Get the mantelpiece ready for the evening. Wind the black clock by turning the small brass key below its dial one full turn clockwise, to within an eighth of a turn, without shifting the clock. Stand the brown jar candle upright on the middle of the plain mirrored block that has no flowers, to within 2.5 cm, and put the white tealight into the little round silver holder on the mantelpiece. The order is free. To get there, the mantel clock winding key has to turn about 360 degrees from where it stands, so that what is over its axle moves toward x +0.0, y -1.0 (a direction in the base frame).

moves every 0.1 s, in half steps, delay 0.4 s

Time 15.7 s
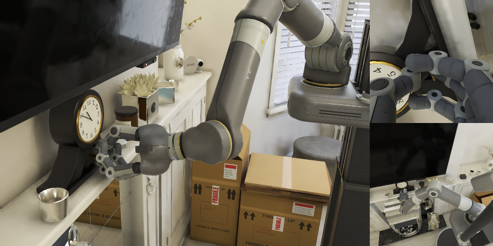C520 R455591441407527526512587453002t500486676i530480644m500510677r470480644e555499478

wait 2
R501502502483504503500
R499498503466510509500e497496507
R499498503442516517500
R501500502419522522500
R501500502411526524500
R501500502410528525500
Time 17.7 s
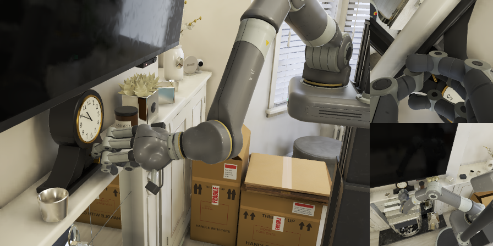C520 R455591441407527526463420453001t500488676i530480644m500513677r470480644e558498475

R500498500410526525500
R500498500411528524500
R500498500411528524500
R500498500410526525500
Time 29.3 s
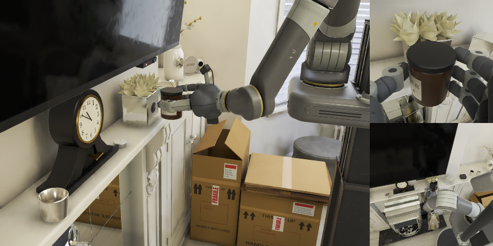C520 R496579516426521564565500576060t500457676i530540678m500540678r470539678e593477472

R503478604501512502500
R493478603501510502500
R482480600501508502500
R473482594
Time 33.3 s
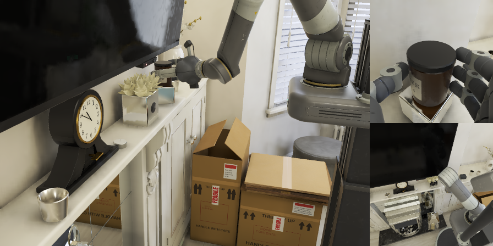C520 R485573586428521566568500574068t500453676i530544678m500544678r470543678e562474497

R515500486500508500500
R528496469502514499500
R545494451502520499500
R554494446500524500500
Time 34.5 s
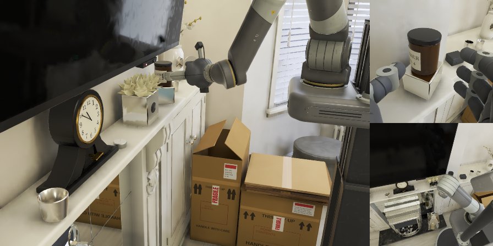C520 R498572573443521580581500558080t500447676i530551678m500550678r470550678e576473485

Ri500488500m500490500r500486499
Rr500486498
Rr500486498
Rr500486497
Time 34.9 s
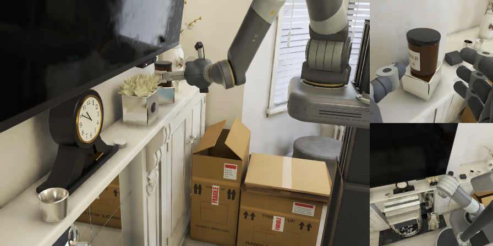C520 R498572573444521580582500558076t500449676i530549678m500549678r470549678e576473485

Rr500486497
Rr500487496
Rr500487496
Rr500487495
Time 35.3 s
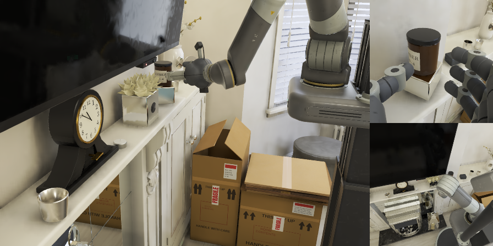C520 R498572573444521580582500558055t500461676i530537679m500539678r470532678e576473485

Rr500487495
Rr500488494
R501500497499498498500r500488494
R501508486500494496500r500488493
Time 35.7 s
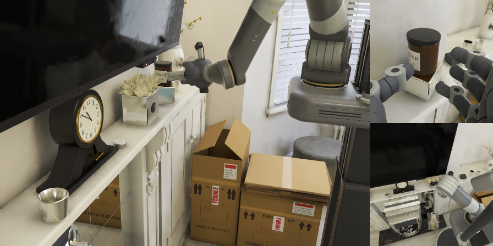C520 R498572573444521580582500558055t500461676i530537679m500539678r470517674e576473485

R503520470502490492500r500489493
R503534444503482486500r500489492
R502546423501476483500r500490492
R499548411498472482500r500490492
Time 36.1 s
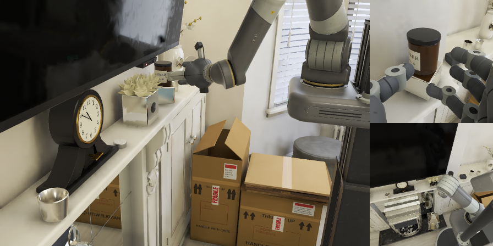C520 R498572573443521580581500558055t500461676i530537679m500539678r470502667e576472486

R492544406495470484500r500490491
R485538406494468487500r500491491
R482534406493466488500r500493492
R481526404491464489500r500495493
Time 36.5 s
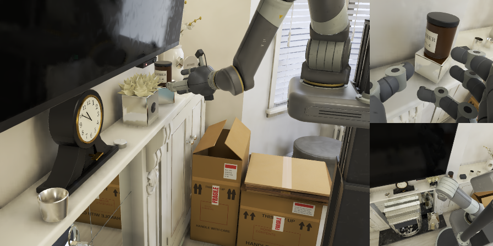C520 R499579561436526572573491568055t500461676i530537679m500539678r470488658e579474482

R479520400491460489500r500497494
R477516401494458490500r500498495
R478514403494456490500r500499495
R479508409495454491500r500499496
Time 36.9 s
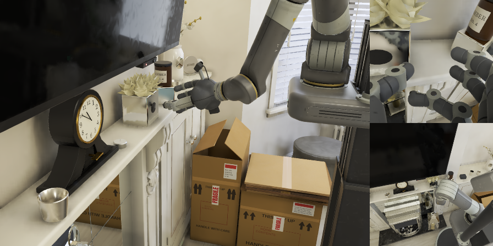C520 R496589539424535554553487584055t500461676i530537679m500539678r470477648e582474480

R480504418496456493500r500499496
R479500428494458494500r500499496
R477498436495460496500r500500496
R476496446495462496500r500500496
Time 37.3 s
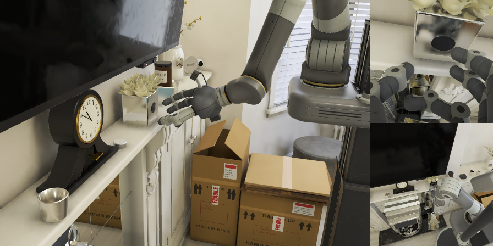C520 R491593516414544527524488596055t500461676i530537679m500539678r470474641e582470484

R474496455495464496500r500500496
R474496465495466496500r500500496
R472494470495468496500r500500496e472496534
R469492477495470496500r500500496
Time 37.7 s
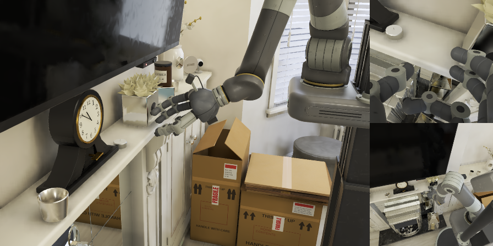C520 R486594499412548498493490599055t500461676i530537679m500539678r470473636e579468491

R467492485495472496500r500500496
R466490495495474496500r500500496
R465488500496474498500r500500496
R467490504496476498500r500501496
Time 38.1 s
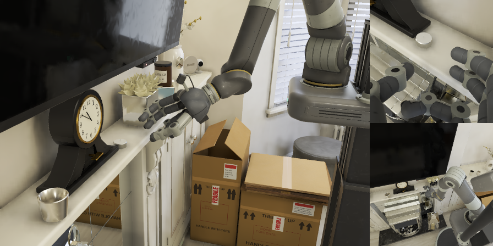C520 R481593489417550475468494594055t500461676i530537679m500539678r470473631e573466498

R474492507498482497500r500501496
R485494507499490498500r500501496
Rr500501496
hold
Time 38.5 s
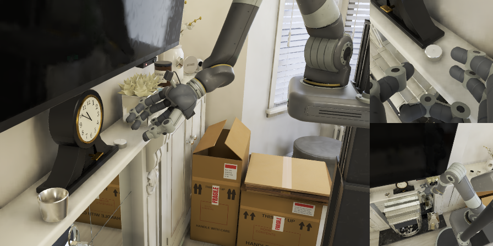C520 R474591486425551457449497586055t500461676i530537679m500539678r470474626e566466506

R498500501500500500500
R498500501
hold
R495500496501500497500
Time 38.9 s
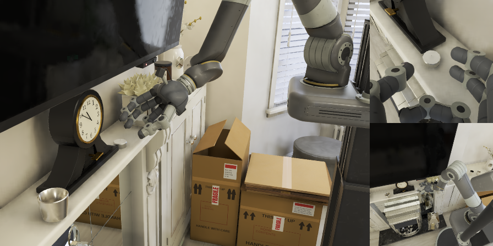C520 R471590487430552450442499581055t500461676i530537679m500539678r470475621e563467511

R489502493502500496500
R479508489506500494500
R472510482506500491500e497510483
R471512480506500491500
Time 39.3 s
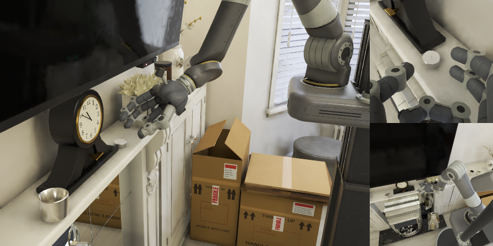C520 R470590487430552450442499581055t500461676i530537679m500539678r470475619e563467511

R473512483506500491500
R481512488
R486514492
R491514494
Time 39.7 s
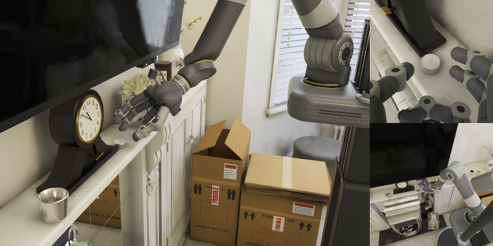C520 R466592484433556452441499581055t500461676i530537679m500539678r470475619e562468509

R494510494
hold
R500502500
R500500500
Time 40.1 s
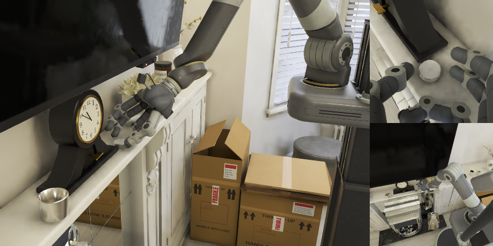C520 R461595481435560453441499581055t500461676i530537679m500539678r470475619e560471507

hold
Rt500506500m500496500
Rm500498501
Rm500498501
